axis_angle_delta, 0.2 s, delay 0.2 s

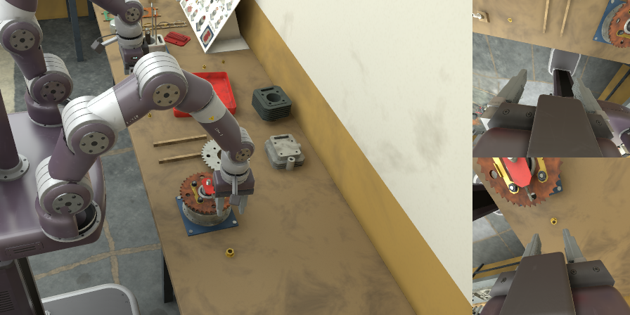R 445 -177 163, 0 0 -100, 99 -13 0, 46. L 279 219 307, 0 0 -100, 0 -100 0, 94. Base. Camera 87 -997 1199, 29 66 -69, 94 -32 9

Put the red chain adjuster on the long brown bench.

right position: -1.3 9.9 0.6; rotation: -0.01 0.04 1.00 5.6
left position: 0.0 0.1 0.0; rotation: -0.72 -0.69 -0.07 0.1
base: 0.0 0.0 0.0
